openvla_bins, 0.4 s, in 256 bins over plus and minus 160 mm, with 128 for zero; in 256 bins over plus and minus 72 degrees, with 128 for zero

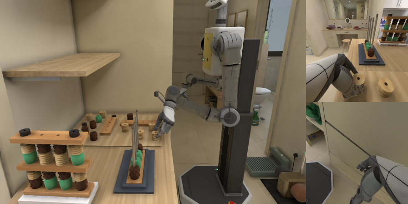R 255 27 1696, 39 88 29, -92 37 12, 104, tips 9 -10 133, 25 112 135, 7 113 135, -11 113 131. L 17 156 1043, -52 84 14, -28 -33 90, 18, tips 15 -27 134, 16 -75 135, 7 -47 77, -11 -43 69. Base. Camera 1400, -1 -95 -31

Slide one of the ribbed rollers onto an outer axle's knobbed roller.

128 128 128 128 128 128 255 128 128 128 128 128 128 128 128 128 128 128 128 128 119 125 128 128 128 7 128 127 128 128 128 128 128 128 125 128 128 124 128 128 128
